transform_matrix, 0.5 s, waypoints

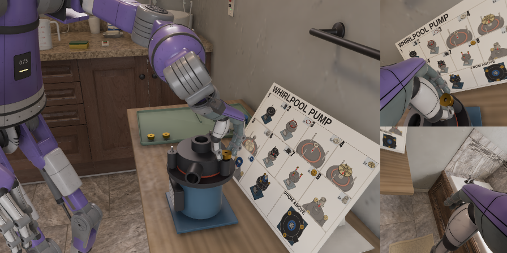R 392 -344 222, 0 0 -100, 100 0 0, 96, tips 15 -12 123, 21 106 124, 4 106 125, -13 107 122. L 610 45 205, 0 -1 -100, -38 -92 1, 24, tips 15 -24 124, 24 -62 125, 6 -63 125, -10 -40 66. Base. Camera 828 -572 596, -40 80 -45, 89 45 1
right matrix: 0.000 1.000 0.000 0.392 1.000 0.000 -0.001 -0.344 -0.001 0.000 -1.000 0.222; gripper: 0.096; thumb: 0.015 -0.012 0.123; index: 0.021 0.106 0.124; middle: 0.004 0.106 0.125; ring: -0.013 0.107 0.122
left matrix: 0.923 -0.384 0.001 0.610 -0.384 -0.923 -0.006 0.045 0.003 0.005 -1.000 0.205; gripper: 0.024; thumb: 0.015 -0.024 0.124; index: 0.024 -0.062 0.125; middle: 0.006 -0.063 0.125; ring: -0.010 -0.040 0.066
base: 0.000 0.000 0.000

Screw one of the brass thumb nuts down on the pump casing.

right matrix: 0.000 1.000 0.000 0.391 1.000 0.000 0.000 -0.344 0.000 0.000 -1.000 0.222
left matrix: 0.445 -0.896 0.000 0.611 -0.896 -0.445 -0.003 0.044 0.003 0.002 -1.000 0.205; gripper: 0.003; thumb: 0.017 -0.047 0.118; index: 0.022 -0.051 0.121; middle: 0.006 -0.053 0.121; ring: -0.010 -0.040 0.063
